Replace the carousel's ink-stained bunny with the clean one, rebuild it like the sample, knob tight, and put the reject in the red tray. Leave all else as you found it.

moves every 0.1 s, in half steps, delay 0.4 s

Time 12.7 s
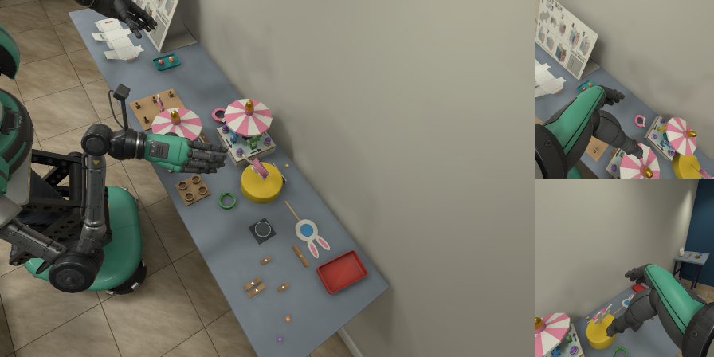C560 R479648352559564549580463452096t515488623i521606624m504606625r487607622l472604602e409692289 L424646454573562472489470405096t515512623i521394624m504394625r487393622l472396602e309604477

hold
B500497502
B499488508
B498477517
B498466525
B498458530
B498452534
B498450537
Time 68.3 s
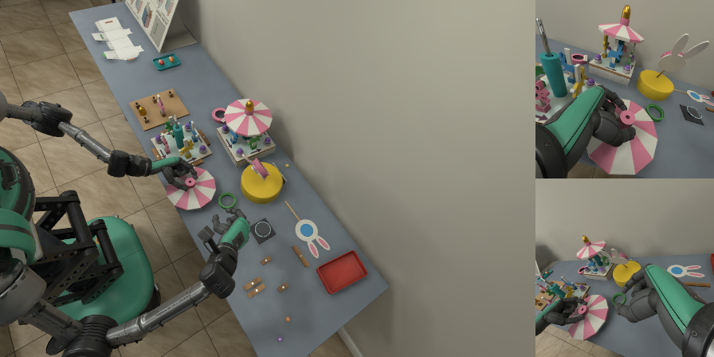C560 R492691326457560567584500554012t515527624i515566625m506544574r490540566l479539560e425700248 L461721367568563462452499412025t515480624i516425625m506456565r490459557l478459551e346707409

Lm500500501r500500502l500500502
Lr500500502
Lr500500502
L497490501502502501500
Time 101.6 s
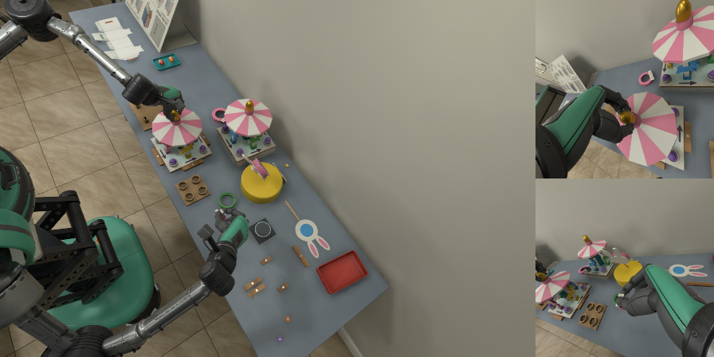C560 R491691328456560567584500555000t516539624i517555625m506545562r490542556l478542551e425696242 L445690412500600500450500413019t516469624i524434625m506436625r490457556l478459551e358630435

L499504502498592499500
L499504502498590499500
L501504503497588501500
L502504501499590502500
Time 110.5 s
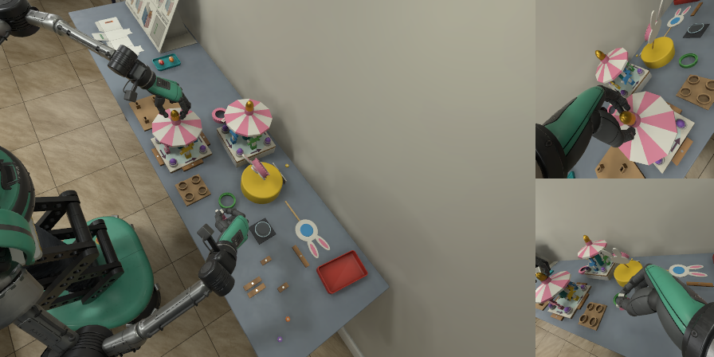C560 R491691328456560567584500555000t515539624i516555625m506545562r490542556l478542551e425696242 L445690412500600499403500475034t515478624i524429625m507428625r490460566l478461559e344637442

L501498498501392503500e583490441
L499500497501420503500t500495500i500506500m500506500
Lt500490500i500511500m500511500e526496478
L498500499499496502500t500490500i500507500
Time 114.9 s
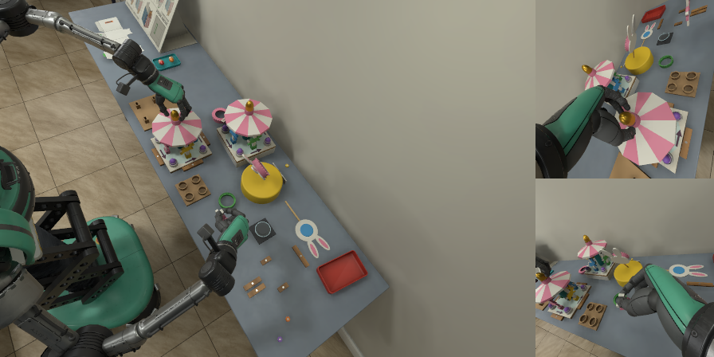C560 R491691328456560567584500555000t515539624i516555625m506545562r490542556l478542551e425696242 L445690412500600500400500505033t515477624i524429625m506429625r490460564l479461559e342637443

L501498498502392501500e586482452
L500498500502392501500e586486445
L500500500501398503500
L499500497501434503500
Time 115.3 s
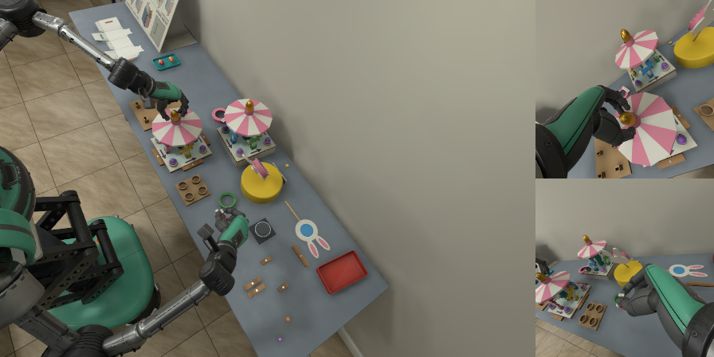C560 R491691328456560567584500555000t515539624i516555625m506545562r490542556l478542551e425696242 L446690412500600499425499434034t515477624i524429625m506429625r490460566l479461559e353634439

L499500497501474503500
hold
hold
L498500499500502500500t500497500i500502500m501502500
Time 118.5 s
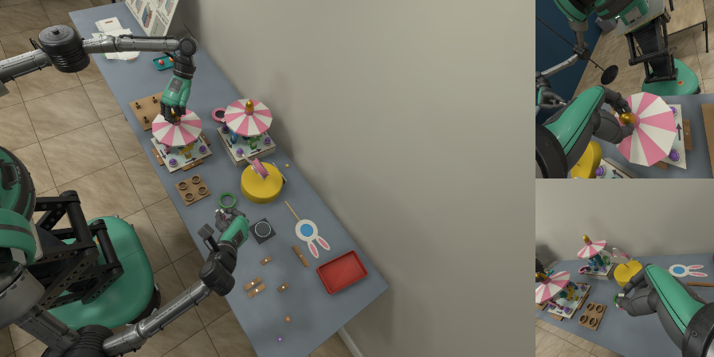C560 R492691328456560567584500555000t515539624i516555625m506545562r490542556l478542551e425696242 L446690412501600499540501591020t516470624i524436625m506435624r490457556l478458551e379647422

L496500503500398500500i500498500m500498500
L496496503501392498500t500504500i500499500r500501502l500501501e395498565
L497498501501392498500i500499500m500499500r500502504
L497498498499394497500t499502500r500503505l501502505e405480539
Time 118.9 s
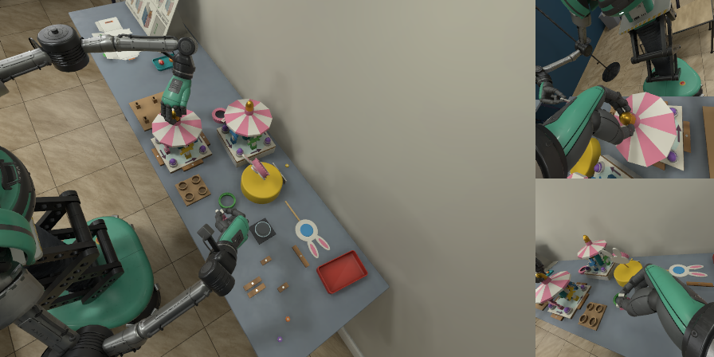C560 R492691327456560567584500555000t515539624i516555625m506545562r490542556l478542551e425696242 L446691412500600500527500596025t516472624i524433625m506432625r490457556l478458551e375647425

L498498499499398497500i500498501m500499501r500501506l500500504
L498496499499404497500l500501503
L498498499499410497500t500501500r500499503l500500502
L499498497501412498500r500500502e481462501
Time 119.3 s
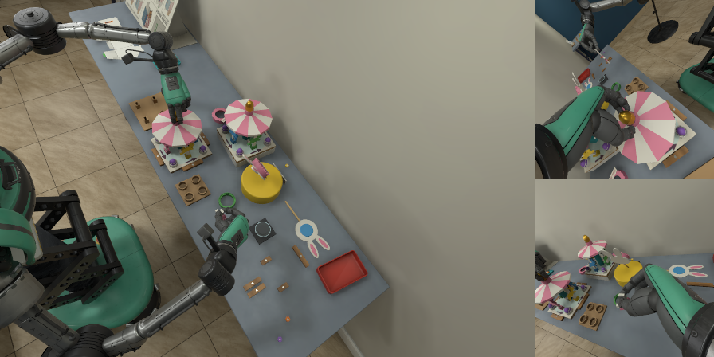C560 R491691328456560567584500555000t515539624i516555625m506545562r490542556l478542551e425696242 L446691413499600501451499587031t516476624i524431625m506430625r490458558l478459552e355647439

L499498497500410500500r500500502l501500502e502474497
L501498498500404500500
L501498498501398498500r500501501
L501498498501396498500l500500501
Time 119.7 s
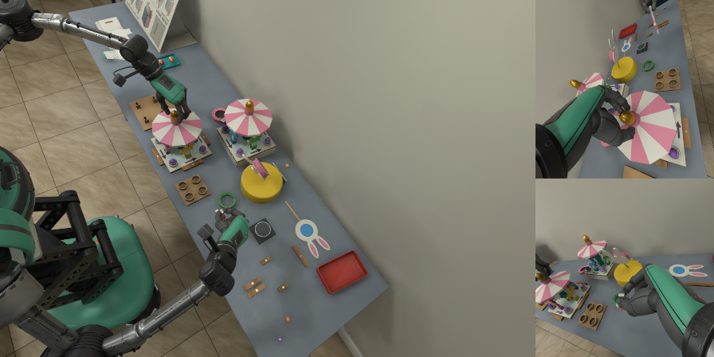C560 R491691328456560567584500555000t515539624i516555625m506545562r490542556l478542551e425696242 L445691412500600500403500525034t515477624i524428626m506429625r490459564l478460557e342638443

L503498499500394500500
L503498499502392501500e591486457
L501498498502392501500e591480448
L501498498502392501500
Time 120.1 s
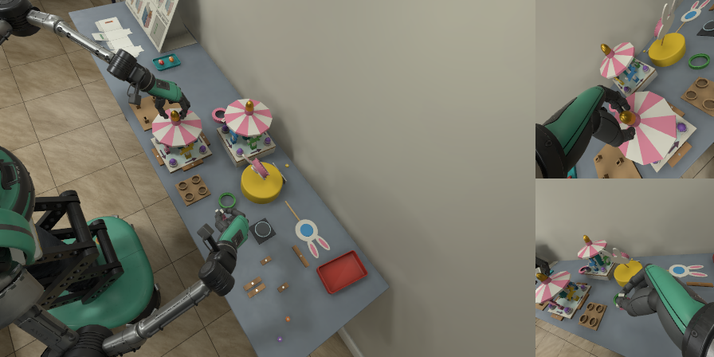C560 R491691328456560567584500555000t515539624i516555625m506545562r490542556l478542551e425696242 L445691412500600499407500463034t515478624i524428626m506429626r490459566l479460558e346636441

L499500497501406503500t500497501i500505500m500504500e573498447
L499500497501450503500t500492501i500507500m500510500
Lt500490500i500507500m500505500
L496500500499502502500t500494500i500507500m500506500
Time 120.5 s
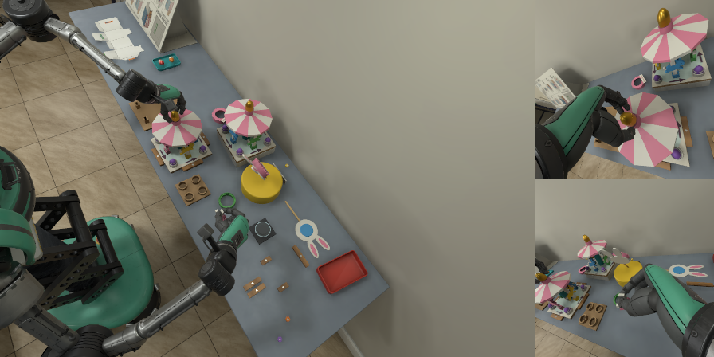C560 R491691328456560567584500555000t515539624i516555625m506545562r490542556l478542551e425696242 L446691412501600499462500408034t515478624i524428626m506429626r490460566l479460559e363633433

L497500501499518502500t500497499i499503499m500502499
L499500502499556502500t500489496i499507497m500506497r500500498l500500499e462490527
L497500501499590502500t501480493i498510496m500509496r500500497l500500497
L496500500500604500500t502476492i498511497m500510496r500500497l501500497e416498552
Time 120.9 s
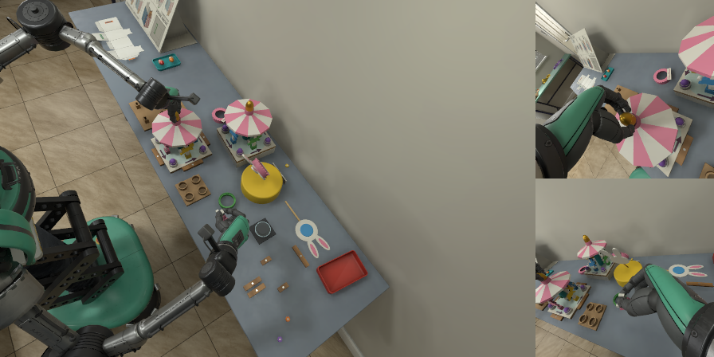C560 R492691328456560567584500555000t515539624i516555625m506545562r490542556l478542551e425696242 L446691412501600500503500400022t515472625i524434626m506435626r490460566l479460559e372633426

L497500501498606499500t501478492i498512496r500500497
L497500501498606499500r500500497l501499498e416512540
L497500501500604500500i498513496r500500497l500500498
L497500501500598500500t500479493r500500497l500500498
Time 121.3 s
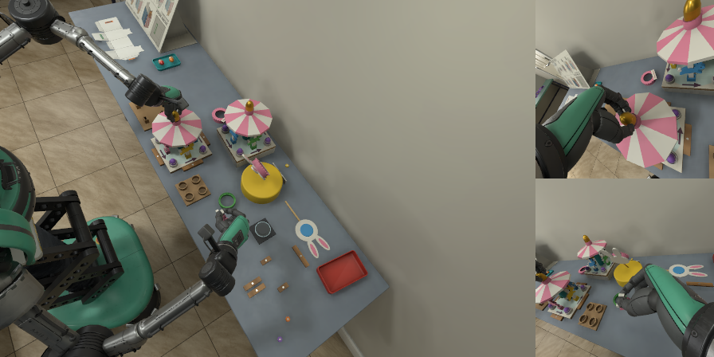C560 R492691328456560567584500555000t515539624i516555625m506545562r490542556l478542551e425696242 L446691412500600500465499406019t516471624i524436625m506437625r490460564l478460558e364631432

L499500502497594501500r500499497l500500498
L499500502497592501500
L499502502498590499500r500499498l500499498
L499502502497588501500
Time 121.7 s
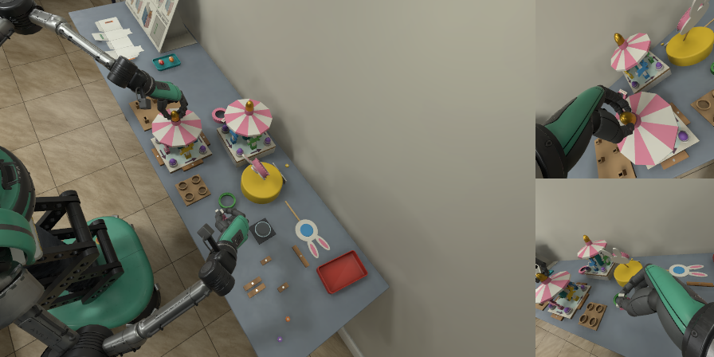C560 R491691328456560567584500555000t515539624i516555625m506545562r490542556l478542551e425696242 L446691412500600500409500459019t516470624i524435625m506437625r490460561l479460555e347634441

Rt503511497 L499502502497590501500
L499502502499594502500r499499499l500499499
L499502502499600502500
L502502501499604502500
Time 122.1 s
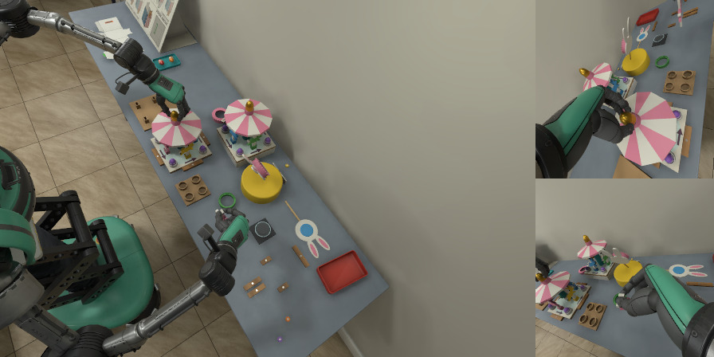C560 R491691328456560567584500555000t515539624i516555625m506545562r490542556l478542551e425696242 L446690412500600500404500527019t515470624i524435625m506437625r490459558l479460552e342639443

L500502500499606502500r500498499
L500502500499606502500e603496438
L500500500499606502500
L500500500501592503500t501486496i499508498m500507498
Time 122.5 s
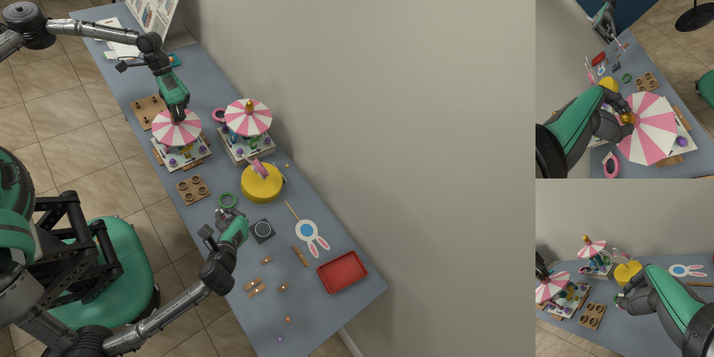C560 R491691328456560567584500555000t516539625i516555625m506545562r490542556l478542551e425696242 L446690412500600501444500583019t515470624i524435625m506437625r490458556l478458551e352646440

L500500500501552503500t500497499i500502499m500502499r500501500
Lt500501500i500499500m500499500
L500500500502500501500t499501500i500499500m500498500
Rt501511496 Lt499501500i500498500m500498500
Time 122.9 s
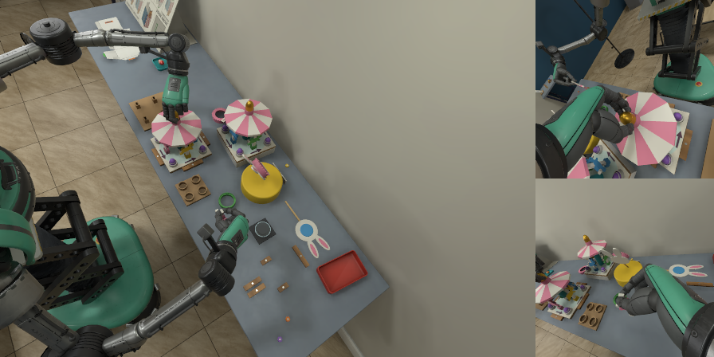C560 R491691328456560567584500555000t516539625i516555625m506545562r490542556l478542551e425696242 L446691412501600499520500598019t515470624i524435625m506437625r490457556l478458551e373647428

Lt500502500i500498500m500497500
Lt500506500i499494500m500493500r500501502l500501501
Li499496500m500494500r500501504l501503503
Lm500497500l501502505
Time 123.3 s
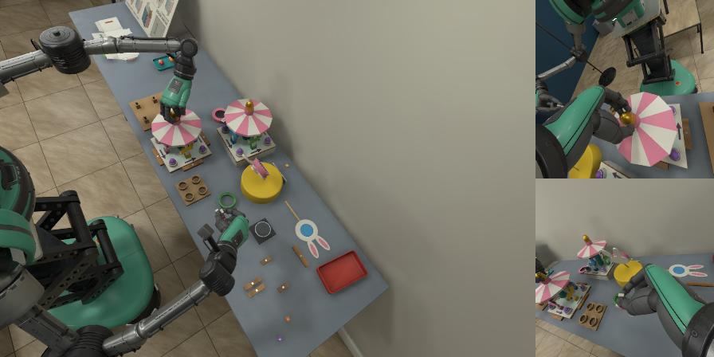C560 R491691328456560567584500555000t516539625i516555625m506545562r490542556l478542551e425696242 L446691412500600499542500591022t515472624i524434625m506435625r490458556l478458551e379647421

Lt500501500r500501506l500501503
L497500501500468500500l500500502e472498530
L497500501500424500500r500501504l500500502
L496500503501400498500e404504577
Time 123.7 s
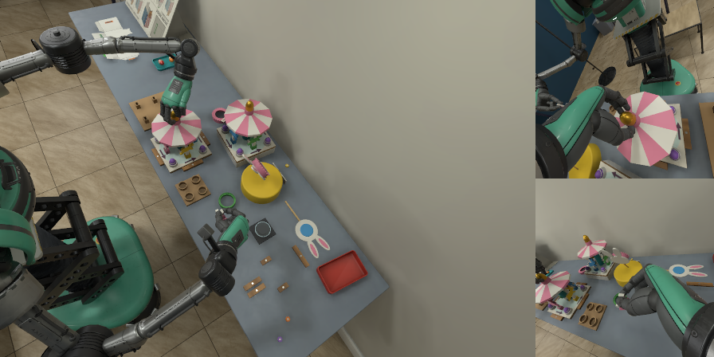C560 R491691328456560567584500555000t516539624i516555625m506545562r490542556l478542551e425696242 L446691412500600500541500591033t515477624i524429625m506429625r490459558l478460552e379647421

L496498503499394497500r500500502l500500502
L497498501499392497500e397494557
L498498499498392499500l501500502
L498498499499396497500r500500501
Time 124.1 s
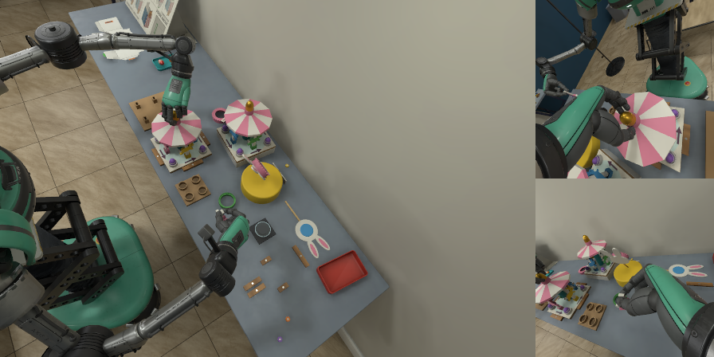C560 R492691327456560567584500555000t516539624i516555625m506545562r490542556l478542551e425696242 L446691412500600500516500599034t515478624i524429625m506429625r490460564l478461556e373647428

L497498498499402497500e432468519
L497498498499408497500l500500501
L499496497499410497500
L500498496500410500500
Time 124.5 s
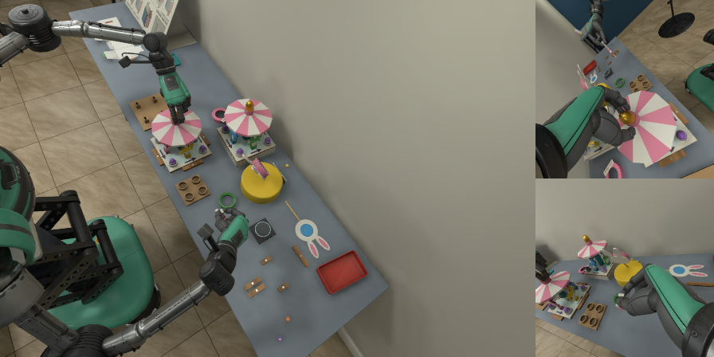C560 R491691328456560567584500555000t516539624i516555625m506545562r490542556l478542551e425696242 L446691413499600501440499580034t515478624i524429625m506429625r490460566l478461558e352646440

L501498498500406500500e514490496
L501500498500400500500
L503498499501396498500
L503496499503394499500e574478470
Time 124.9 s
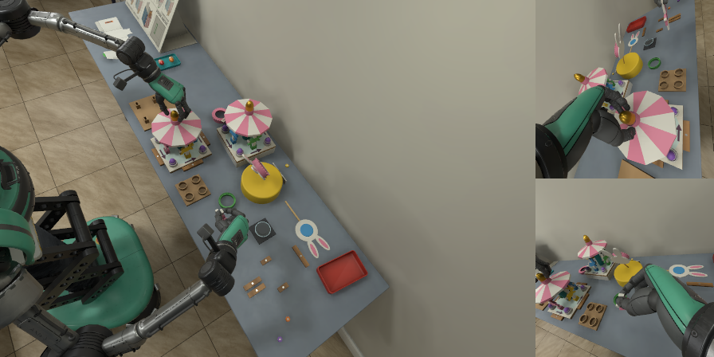C560 R491691328456560567584500555000t516539624i516555625m506545562r490542556l478542551e425696242 L445691412500600500402500522034t515478624i524429625m506429625r490460566l479461560e342639443

L501498498502392501500
L501498498502392501500e590476449
L501500498501392503500
Rt500511496 L500498500501398503500t500498500i500502500m500502500e577492444
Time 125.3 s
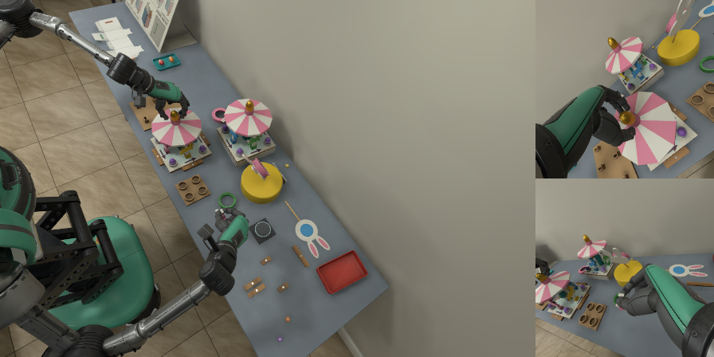C560 R491691328456560567584500555000t516539624i516555625m506545562r490542556l478542551e425696242 L445691412500600499413500451034t515478624i524429625m506429625r490460566l479461560e348637441

L499500497501434503500t500492500i500508500m500508500
Lt500496500i500504500m500503500
L497500498499500502500t501491498i500504499m500504499r500500499l500500499
L497500501500510500500t500497500i500504500m500501500l501500500
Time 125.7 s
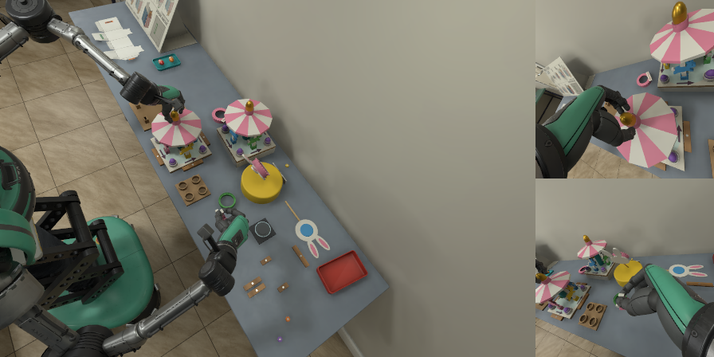C560 R491691328456560567584500555000t516539624i516555625m506545562r490542556l478542551e425696242 L446691412501600499475500403034t515478624i524429625m506429625r490460566l479461560e366633431

L499500502500540500500t500501500i500501500m501500500
L499500502500574500500t500493498i499504499m500503499l500500499e445488538
L497500501499590502500t500483495i499507498m500507497r500500497l500500497
L495498502499596502500t501478493i499509497m499510496
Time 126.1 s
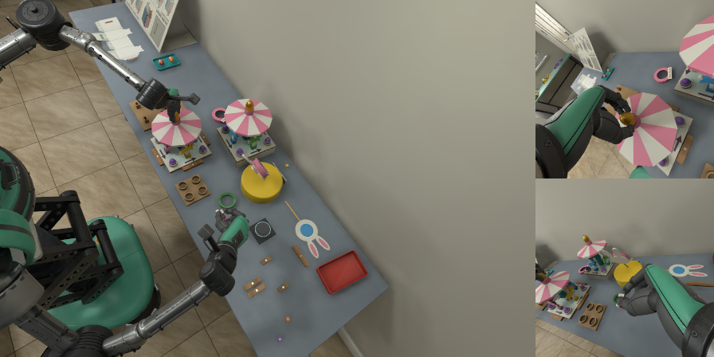C560 R491691328456560567584500555000t515539624i516555625m506545562r490542556l478542551e425696242 L446691412500600500503499400023t515472624i524434625m506434625r490460566l479461560e372632426

L496500503500596500500r500500497l501500497e418510544
L496500503498596499500t500479493i498511497m500510497r500500497
L498500503498596499500l500499498
L498500503498596499500m500510496r500500497l500500498e443516521
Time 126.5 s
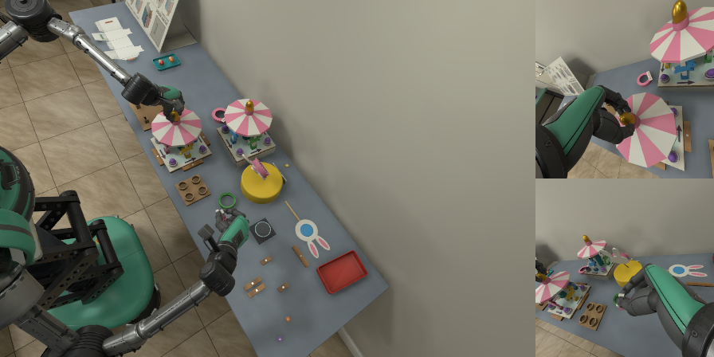C560 R491691327456560567584500555000t515539624i516555625m506545562r490542556l478542551e425696242 L446691412500600500458500409021t516471624i523435625m506435625r490460565l479461558e363631433

L498500503500592500500l500500498
L500502504498588499500r500499497l500499498
L500500504498562499500
L500500504498526499500
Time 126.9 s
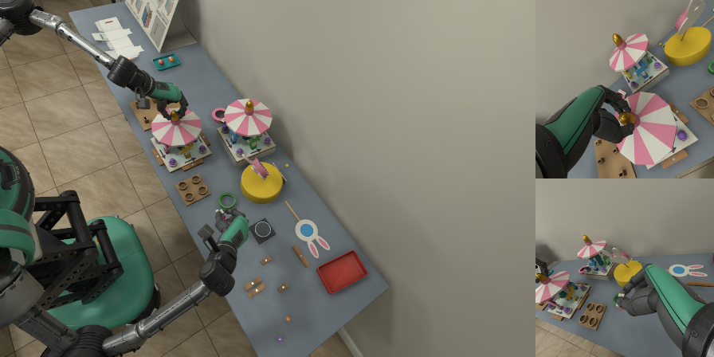C560 R491691327456560567584500555000t515539624i516555625m506545562r490542556l478542551e425696242 L445691412500600500405499468019t517470624i523436625m507435625r491460561l479460555e344635442

Lt499479493r499499499l500499499
hold
L501500503500500500500t499478492i499511496r499499499l500499499
L501500503500514500500t499475490i499513495m499512495r500499499
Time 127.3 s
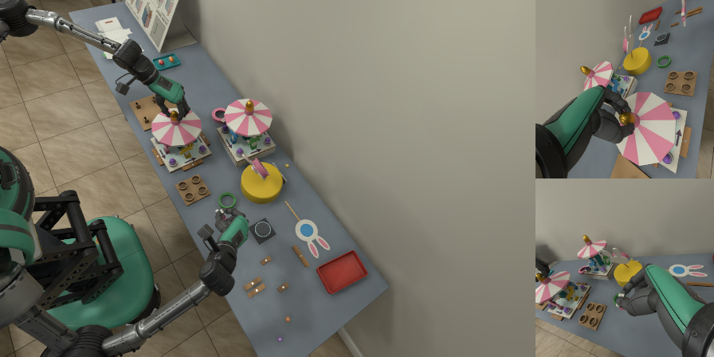C560 R491691328456560567584500555000t515539624i516555625m506545562r490542556l478542551e425696242 L445691412500600500402500519019t517470624i523436625m506435625r491459558l479459553e342638443

L501500503500532500500t499474490
L501500503500544500500i498513496r500499499
L501500503500546500500
L501502503499546502500
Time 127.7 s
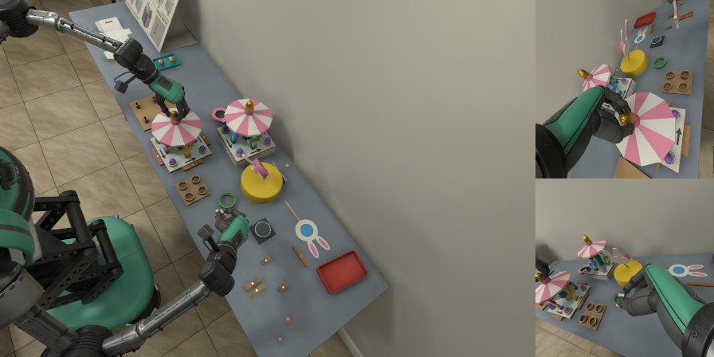C560 R491691327456560567584500555000t515539624i516555625m506545562r490542556l478542551e425696242 L445691412500600500402500522019t517470624i523436625m506435625r490459557l478458552e342638443

L501502503499548502500r500499500e526512494
L501500503500548500500
L503500504500546500500
L503502502497546501500
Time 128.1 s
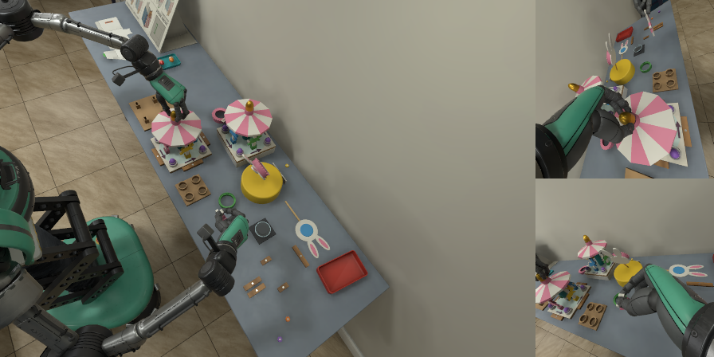C560 R491691328456560567584500555000t515539624i516555625m506545562r490542556l478542551e425696242 L445691412500600500412500548019t516469624i524436625m506435625r490458556l478458551e343642443

L502502501499546502500
L502502501500548500500
L502502501500548500500e543502480
L503500499500546500500
